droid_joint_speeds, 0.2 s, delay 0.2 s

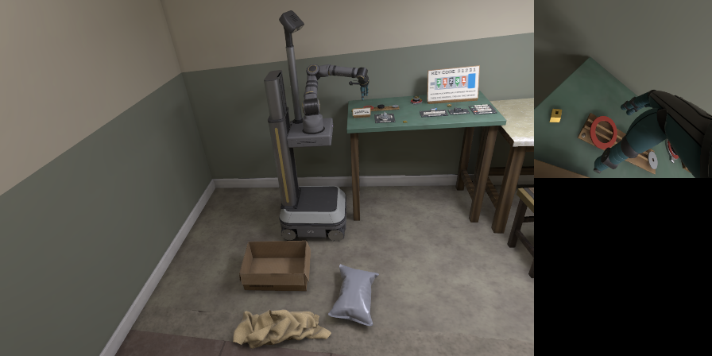R joints 83 -54 84 111 91 82 -94, 391 269 111, 0 -1 -100, 25 97 -1, 79, tips 13 -7 104, 20 85 106, 5 85 105. Torso joints 447. Base. Camera 341 -2062 948, -26 81 -52, 96 21 -16

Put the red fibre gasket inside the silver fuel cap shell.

[0.05, -0.09, 0.17, 0.01, 0.11, -0.10, -0.16, 0.01, 0.000, 0.000, 0.000, 0.000, 0.000, 0.000, 0.000, 0.000, 0.000, -0.001, 0.000, 0.000, 0.00]
